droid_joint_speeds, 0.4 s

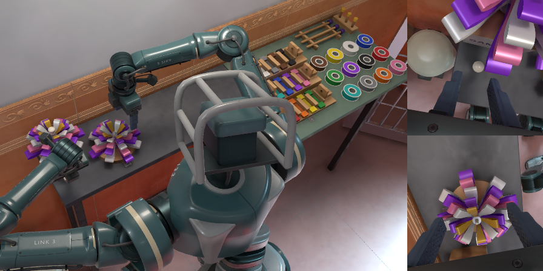R joints 119 10 -109 87 -60 80 -18, 442 10 921, 0 0 -100, -100 3 0, 81. L joints 119 66 -117 134 -101 73 -113, 397 242 855, 35 -1 -94, -3 -100 0, 35. Torso joints 254. Base. Camera -298 422 1943, 42 -44 -79, -61 -78 11

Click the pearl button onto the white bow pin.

[0.21, 0.75, -0.09, 0.60, -0.03, 0.07, -0.16, 0.26, -0.13, 0.01, -0.05, 0.04, -0.33, -0.13, 0.13, 0.68, 0.000, 0.000, 0.000, 0.000]
